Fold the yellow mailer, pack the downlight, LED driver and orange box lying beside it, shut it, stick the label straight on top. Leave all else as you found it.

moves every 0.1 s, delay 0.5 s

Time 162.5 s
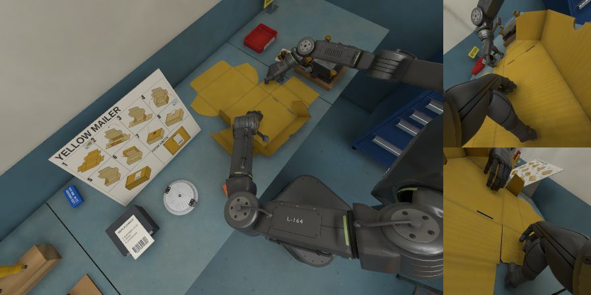C568 R556701410484599495406483469029t512510591i513567591m505537562r492534555l482533550e640644379 L532699352500600503454503411080t512509602i517411604m503410605r490410602l477412586e514639259

R492483493
R490484492
R489485491t504505498 Lm499500501
R488487490
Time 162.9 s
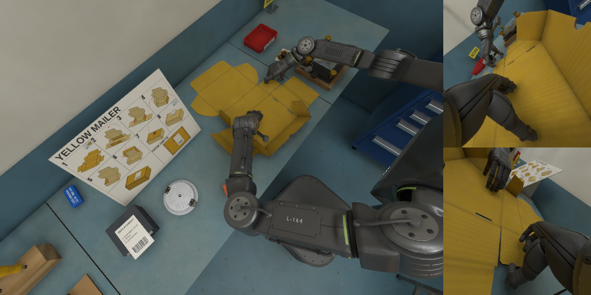C568 R556700410484599495407483469030t512509591i513567591m505537562r492534555l482533550e641643380 L532699352501600504454504411080t513510603i517411604m503411606r490410602l477412586e514639259

R489489491499500501500t505506498
R497492498498500506500
R506498506496500509500 Lm499499502
R514516514496501510500 Lt499496500
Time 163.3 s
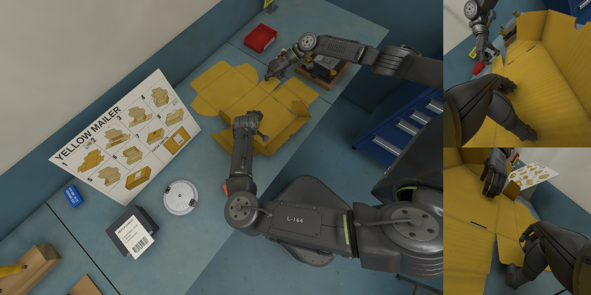C568 R555694409484599495407483469030t511509591i513567591m505537562r492534555l482533550e643641382 L532699352501600504454503411080t512510603i517411604m503411606r490410602l477412586e514639259

R518529517497501508500t502500499
R514534513498500506500t499497501
R506530506499500504500t497496501 Lt498497501
R499521500 Lm498501502
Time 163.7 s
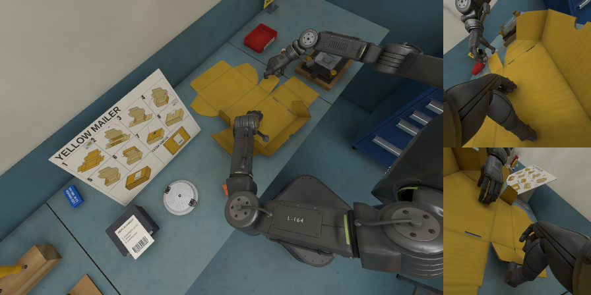C568 R553688407482598495407482468027t513512590i513567591m505537562r492534555l482533550e644640382 L532699352500600503454503411080t512510603i517411604m503411605r490410602l477412586e514639259

R493512495
R487505489501500498500
R482501485501500496500 Lt498497500
R484495487503500491500
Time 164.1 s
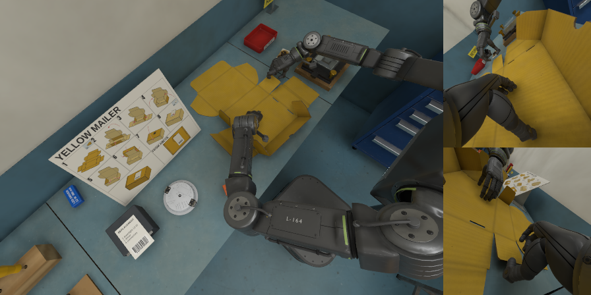C568 R558695411473596491409471470024t516515589i513567591m505537562r492534555l482533550e645644380 L532699352500600503454502411080t513509602i517411604m504409605r490410602l477412586e514639259

R487488491504500488500e497486510 Lm498500502
R489478492503500490500e500483512 Lm497501502
R486472489
R480471484
